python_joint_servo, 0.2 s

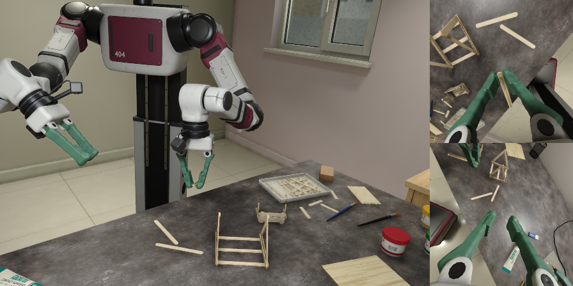R joints 58 -2 43 -129 85 -87, 534 97 217, -3 72 -69, 97 19 15, 24. L joints 12 37 110 -144 112 19, 381 293 114, 11 7 -99, 8 -100 -6, 8. Torso joints 779. Camera 1098 502 503, -91 -21 -35, -25 97 6
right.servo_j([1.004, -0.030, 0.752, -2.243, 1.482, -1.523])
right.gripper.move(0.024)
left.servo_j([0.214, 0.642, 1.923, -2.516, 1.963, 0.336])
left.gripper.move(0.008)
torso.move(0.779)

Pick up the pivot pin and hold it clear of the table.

right.servo_j([0.899, -0.053, 0.796, -2.216, 1.363, -1.438])
left.servo_j([0.336, 0.624, 1.768, -2.509, 1.957, 0.562])
left.gripper.move(0.000)
